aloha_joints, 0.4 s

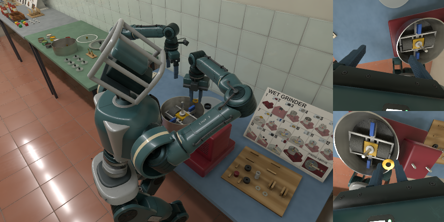R joints 120 11 -94 98 119 -89 44, 361 27 308, 0 -1 -100, 66 -75 1, 29. L joints 142 56 -114 113 124 -99 43, 360 249 354, -1 0 -100, -18 -98 0, 110. Torso joints 327. Base. Camera -136 -656 952, 34 68 -65, 88 -47 -4
[2.479, 0.976, -1.985, 1.972, 2.156, -1.728, 0.756, 1.00, 2.091, 0.195, -1.634, 1.705, 2.077, -1.553, 0.761, 0.26, 0.327, 0.000, 0.000, 0.000]

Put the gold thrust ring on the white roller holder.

[2.478, 0.973, -1.984, 1.971, 2.157, -1.727, 0.757, 1.00, 2.106, -0.003, -1.598, 1.612, 2.106, -1.529, 0.802, 0.01, 0.327, 0.000, 0.000, 0.000]
